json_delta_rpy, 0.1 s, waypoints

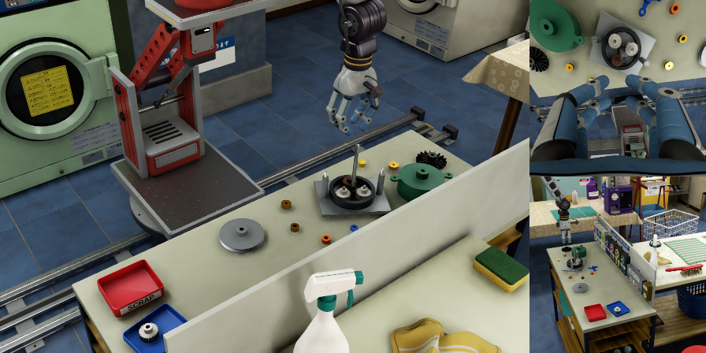R 736 51 190, 0 0 -100, -11 -99 0, 22, tips 18 -19 147, 18 19 147, -18 19 147, -18 -19 147. Base. Camera 1536 -772 911, -64 46 -61, 58 81 0

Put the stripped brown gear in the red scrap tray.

{"arm": {"position": {"x": 0.4, "y": -1.2, "z": -0.5}, "rotation": {"roll": 0.0, "pitch": 0.0, "yaw": 0.1}, "index": {"index_x": 0.0, "index_y": -0.4, "index_z": 0.3}, "middle": {"middle_x": 0.0, "middle_y": 0.3, "middle_z": 0.1}, "ring": {"ring_x": 0.0, "ring_y": -0.2, "ring_z": -0.1}}}
